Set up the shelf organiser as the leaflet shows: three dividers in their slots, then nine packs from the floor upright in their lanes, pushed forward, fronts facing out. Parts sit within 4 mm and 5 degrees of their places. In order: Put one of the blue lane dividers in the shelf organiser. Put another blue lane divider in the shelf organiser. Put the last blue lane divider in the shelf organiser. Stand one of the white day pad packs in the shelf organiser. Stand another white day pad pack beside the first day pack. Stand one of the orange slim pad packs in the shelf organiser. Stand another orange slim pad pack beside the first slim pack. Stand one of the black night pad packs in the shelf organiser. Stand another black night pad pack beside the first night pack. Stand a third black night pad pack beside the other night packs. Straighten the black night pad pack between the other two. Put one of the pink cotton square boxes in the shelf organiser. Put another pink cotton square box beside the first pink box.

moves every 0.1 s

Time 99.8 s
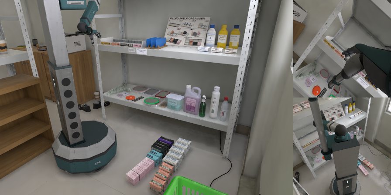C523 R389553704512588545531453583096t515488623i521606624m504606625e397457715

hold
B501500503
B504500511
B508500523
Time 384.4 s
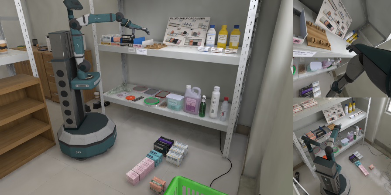C523 R487549686528596496595473518096t515464606i521630607m504630608e359517671

R504553451504515494500
R503560457504513497500
R502566463504512499500
R501568468505511500500
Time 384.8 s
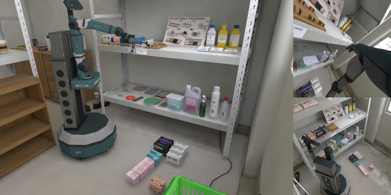C523 R489575670531595497595469498096t515464606i521630607m504630608e358517672

R499569472505510499500
R499570474505510499500
R499571476505509500500
R499571478505509500500
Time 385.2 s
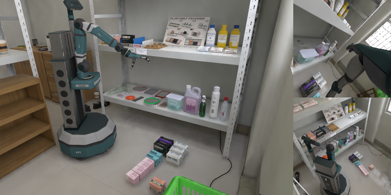C523 R489605660531595500593469482096t515464606i521630607m504630608e368517671

R499570479505509499500
R500571480505509499500
R502571480505508499500
R503571481505508499500
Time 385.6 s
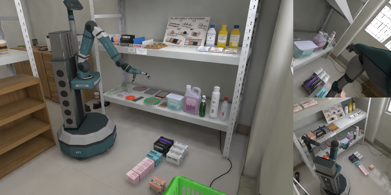C523 R489635652533594504590470468096t515464606i521630607m504630608e392521666

R505571481505508499500
R508570482505507499500
R512569482505507501500
R516569482506507504500
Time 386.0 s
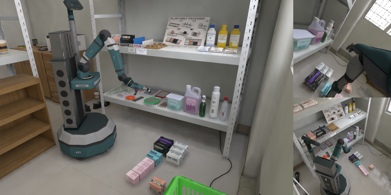C523 R493665645532594508586474456096t515464606i521630607m504630608e419538658

R520568482506506507500
R524567483506505509500
R528564484506505510500
R532563484506504510500
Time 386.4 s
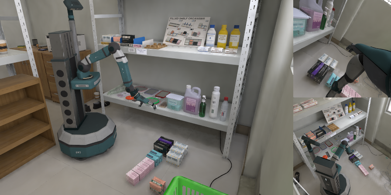C523 R504694639520597516585491448096t515464606i521630607m504630608e436561651

R536561485505504509500
R539560486504503508500
R542558486503502506500
R543556486503502505500
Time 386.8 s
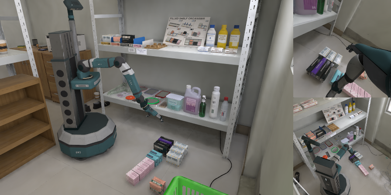C523 R520720634509597521583504444096t515464606i521630607m504630608e445589648

R540551488502501504500
R536545490501500502500
R528534492500500500500
R518521494
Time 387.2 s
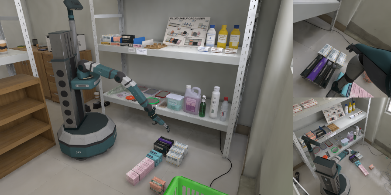C523 R533738630505597523582509444096t515464606i521630607m504630608e445621649

R510508496500500499500
hold
hold
R501499500
hold
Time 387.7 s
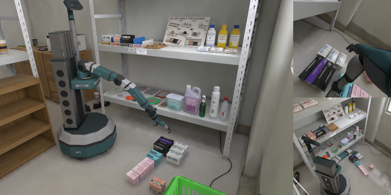C523 R534740630506597523582508444096t515464606i521630607m504630608e443628649

hold
hold
R500501500
R500505500e499506500
R500512500e500512500
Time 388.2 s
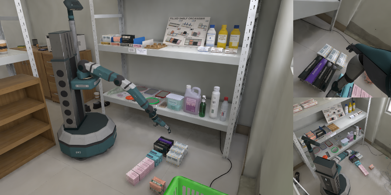C523 R534741630506597523582508444096t515464606i521630607m504630608e443629649

R500518500e500518500
R500523500e499525500
R500526500e497530501
R500525500e498527501
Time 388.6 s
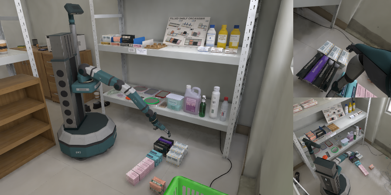C523 R534752630506597523582508444096t515464606i521630607m504630608e442639649

R501521500e500521500
R500521500e500522500
R500521500e500521500
R500520500e500520500
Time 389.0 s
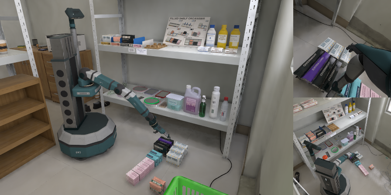C523 R534761630506597523582508444096t515464606i521630607m504630608e442649650

R500520500e500520500
R500520500e500520500
R500519499e501519500
R500519499e501518500
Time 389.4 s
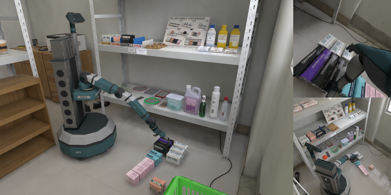C523 R535769630506597523582508444096t515464606i521630607m504630608e442657650

R500521500e500520500
R500521500e501520500
R500517500e502515499
R500511500e503508499
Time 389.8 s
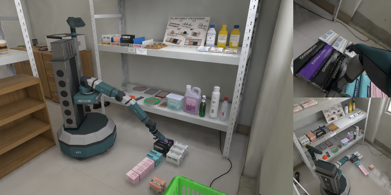C523 R534777630506597523582508444096t515464606i521630607m504630608e442665649

hold
hold
R500500500
hold
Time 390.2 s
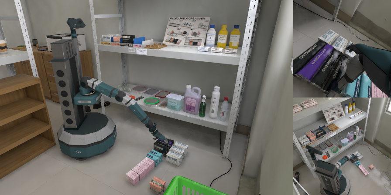C523 R534778630506597523582508444096t515464606i521630607m504630608e443666649

hold
R499503500
R498506500
R497510501
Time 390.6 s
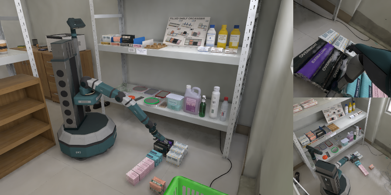C523 R534779630506597523582508444096t515464606i521630607m504630608e442667649

R496513502501501500500
R494514504
R493514505
R491512506
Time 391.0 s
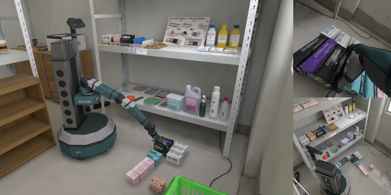C523 R531785632506597524582509443096t515464606i522630607m503630608e441672650

R489510507
R486507510
R482506513501500500500
R478503516m501499501
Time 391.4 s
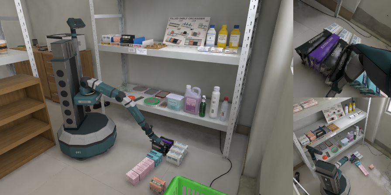C523 R525787636507597524582508443096t515464606i521631606m504632607e443667650

R474502519502501499500
R471502522m500498502
R469502524502500500500i499498501
R468501524502500500500m500497502
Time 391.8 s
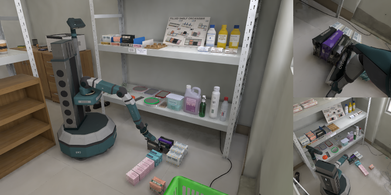C523 R513788644510596526582507443096t515464606i521631606m504632607e446657652

R467501525502500500500m500497502
R469502525503500500500i500498501m500497502
R471502524503500500500m500497502
R473501521502500500500
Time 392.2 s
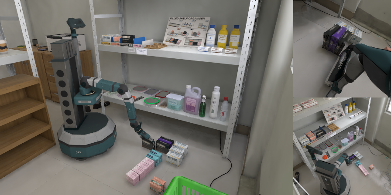C523 R500787653511595529582508443096t515464606i521630607m504631608e447651655

R477500519502500500500
R483497515502500500500
R490492510
R497485504500498500500
